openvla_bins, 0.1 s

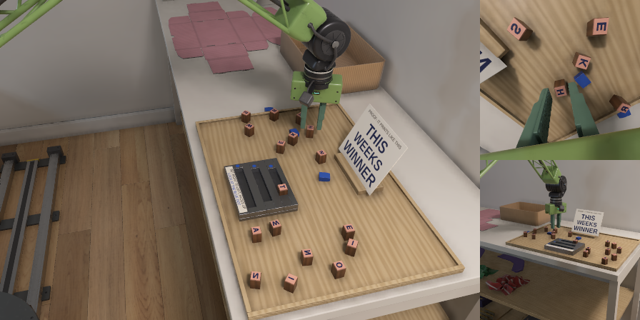R 174 -80 1034, 0 76 65, -99 -10 12, 28. Camera 651, -1 -76 -65

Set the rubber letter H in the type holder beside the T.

128 130 130 128 128 128 69
